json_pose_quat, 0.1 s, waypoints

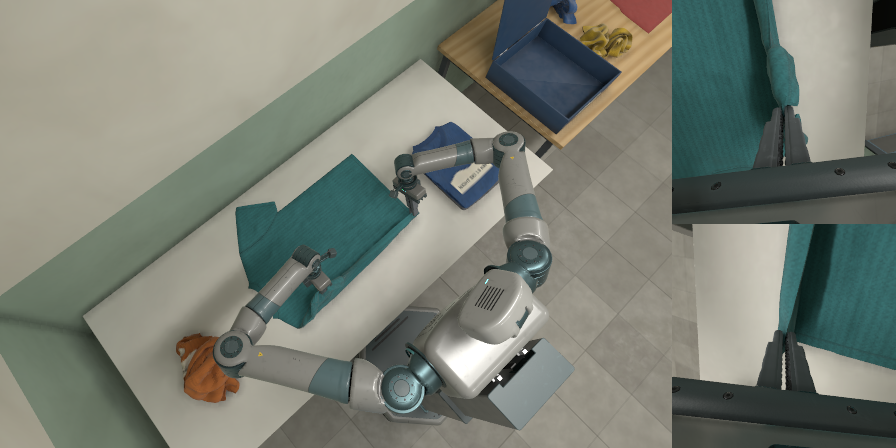R 466 -301 873, -38 -1 -93, 92 2 -38, 5. L 459 184 940, -21 -1 -98, -98 -2 21, 4. Base. Camera 192 337 2425, 26 -22 -94, -66 -75 -1
{"right": {"position": [0.466, -0.301, 0.873], "rotation": [0.135, -0.687, -0.700, 0.138], "gripper": 0.005}, "left": {"position": [0.459, 0.184, 0.940], "rotation": [0.078, 0.709, -0.697, -0.074], "gripper": 0.004}, "base": [0.000, 0.000, 0.000]}

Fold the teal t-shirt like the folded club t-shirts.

{"right": {"position": [0.493, -0.300, 0.870], "rotation": [0.154, -0.683, -0.696, 0.158], "gripper": 0.007}, "left": {"position": [0.521, 0.183, 0.933], "rotation": [0.078, 0.710, -0.697, -0.072], "gripper": 0.006}}
